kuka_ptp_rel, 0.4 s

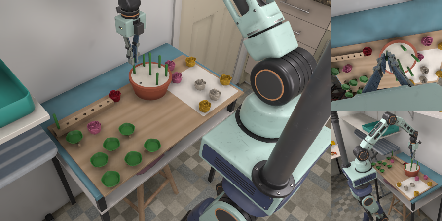R joints 4 46 6 87 -6 48 -2, 591 -1 942, 0 -1 -100, 11 -99 1, 8. Torso joints 428. Base. Camera -146 531 1586, 50 -49 -72, -67 -74 3

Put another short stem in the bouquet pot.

PTP_REL {A1 -0.15, A2 1.91, A3 -0.21, A4 -0.03, A5 -0.16, A6 -1.86, A7 0.13}
GRIP(0.5)
